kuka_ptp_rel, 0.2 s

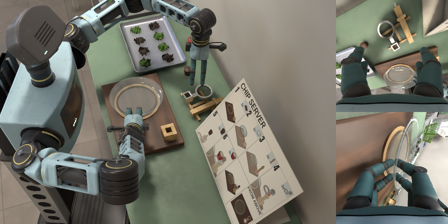R joints 114 21 -134 129 -55 -8 144, 292 98 68, -7 82 -57, -8 56 82, 0, tips 19 -2 129, 19 11 131, -19 11 131, -19 -3 129. L joints 107 48 -95 89 -79 98 -49, 513 247 185, 0 0 -100, 0 -100 0, 112, tips 19 66 131, 19 -66 131, -19 -66 131, -19 66 131. Torso joints 667. Base. Camera 455 -683 1200, -3 58 -81, 100 6 1

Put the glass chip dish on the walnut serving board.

R: PTP_REL {A1 1.12, A2 -1.76, A3 -0.39, A4 -0.47, A5 1.36, A6 0.09, A7 0.39}
R: GRIP(0.4)
